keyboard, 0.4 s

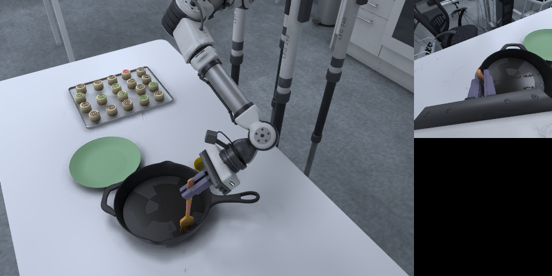R -48 676 538, -79 54 -28, -33 1 94, 6. Base. Camera 1590, 0 68 73, 100 0 0

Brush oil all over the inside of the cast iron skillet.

> a40 w84 x6
